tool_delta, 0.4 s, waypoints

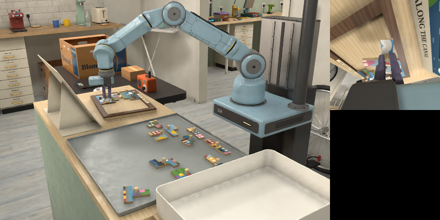R -262 475 1438, 0 100 0, -98 0 -20, 10. Base. Camera 1417, -1 36 93, 100 2 0

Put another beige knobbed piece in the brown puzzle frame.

R462512523500500460490 B500500500
